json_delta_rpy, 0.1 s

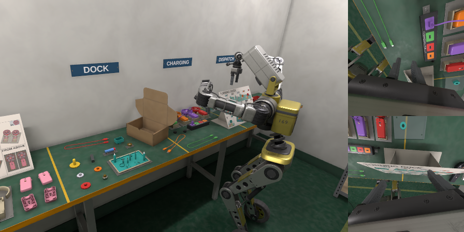R 381 -342 1111, 0 0 -100, 0 -100 0, 110. L 429 7 946, -13 -13 -98, 70 -72 1, 28. Base. Camera -134 1325 1507, 50 -77 -40, -83 -56 5

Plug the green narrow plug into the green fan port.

{"left": {"position": {"x": -11.6, "y": 9.9, "z": -10.2}, "rotation": {"roll": -3.2, "pitch": 2.7, "yaw": 4.0}}}
